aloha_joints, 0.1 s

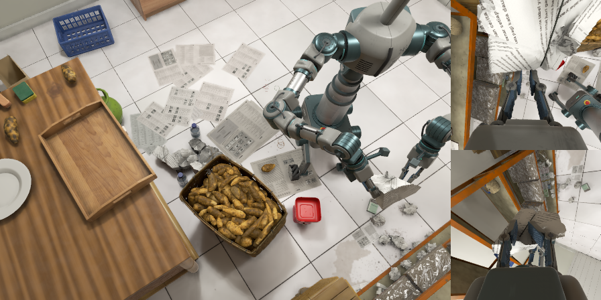R joints 84 45 -48 91 83 -76 117, 654 -199 1024, 50 50 -70, -80 -4 -60, 32. L joints 99 11 -70 82 -111 88 9, 621 -49 992, 42 -22 -88, -79 -56 -24, 15. Torso joints 238. Base. Camera 922 -723 2075, -41 4 -91, 12 99 -1
[1.731, 0.194, -1.218, 1.429, -1.944, 1.544, 0.162, 0.15, 1.467, 0.778, -0.830, 1.591, 1.443, -1.334, 2.050, 0.34, 0.238, 0.000, 0.000, 0.000]

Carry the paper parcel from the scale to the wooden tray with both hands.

[1.732, 0.190, -1.215, 1.435, -1.944, 1.535, 0.159, 0.15, 1.464, 0.774, -0.830, 1.598, 1.450, -1.331, 2.051, 0.33, 0.238, -0.036, -0.004, 0.010]
